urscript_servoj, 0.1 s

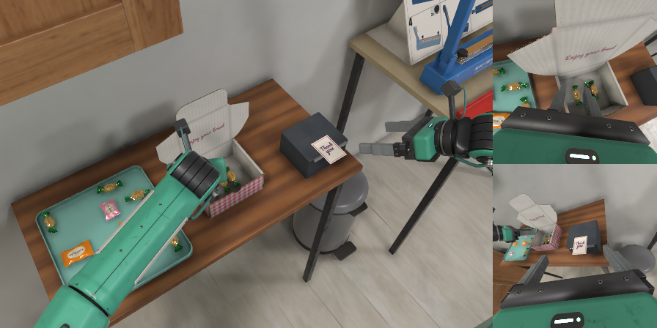R joints 43 56 -6 138 -112 88 49, 508 -280 980, 78 34 -53, 22 -93 -28, 110. L joints 107 31 -100 97 -101 56 47, 700 42 898, 55 -32 -78, -47 -88 3, 34. Torso joints 411. Base. Camera 206 261 1651, 48 -33 -81, -56 -83 0
servoj([0.7579, 0.9823, -0.0965, 2.4075, -1.9481, 1.5400, 0.8612]) # right
rq_move(0) # right
servoj([1.8759, 0.5334, -1.7444, 1.6979, -1.7664, 0.9822, 0.8117]) # left
rq_move(177) # left
set_torso([0.411])
set_base([0.000, 0.000, 0.0000])

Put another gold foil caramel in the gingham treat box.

servoj([1.8291, 0.6236, -1.7049, 1.6872, -1.6682, 0.8940, 0.5436]) # left
set_base([0.000, 0.000, -0.0002])
